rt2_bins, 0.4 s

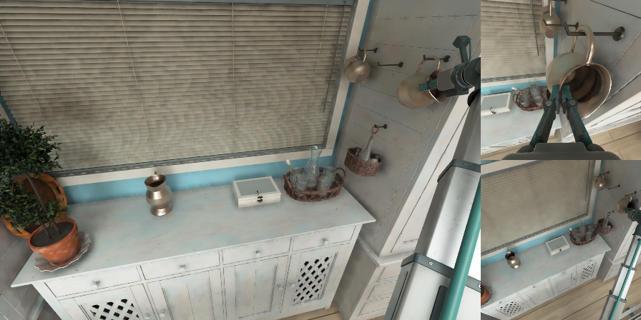R 748 -469 653, 91 -11 -41, -6 -99 13, 3. Base. Head -3 31. Camera 45 165 816, 86 -4 -51, -5 -100 0

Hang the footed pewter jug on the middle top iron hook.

0 128 128 128 128 128 128 175 128 128 128 128 128
